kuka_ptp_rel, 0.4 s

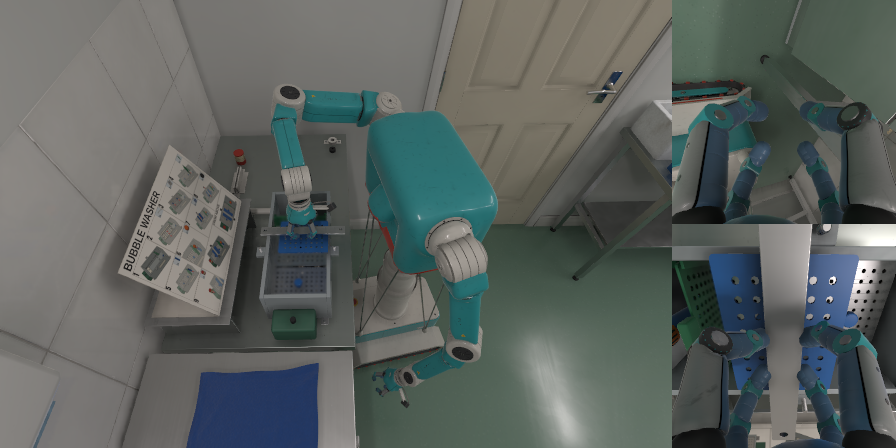R joints 104 26 -78 98 103 -84 58, 371 19 1025, 1 1 -100, 83 55 1, 34, tips 0 -24 122, 24 0 122, 0 24 122, -24 0 122. L joints -12 24 -32 46 -36 7 -53, 176 371 414, 45 -15 -88, 57 80 16, 40, tips 0 27 123, 26 0 123, 0 -26 123, -26 0 123. Torso joints 442. Base. Camera 394 634 1883, -12 -58 -81, -98 21 -1

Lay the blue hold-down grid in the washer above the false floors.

R: PTP_REL {A1 -2.12, A2 -5.55, A3 -1.99, A4 -8.80, A5 -2.73, A6 1.30, A7 -4.12}
R: GRIP(19.7)
L: PTP_REL {A1 -0.07, A2 0.04, A3 -0.05, A4 0.18, A5 0.00, A6 -0.13, A7 0.03}
L: GRIP(39.4)
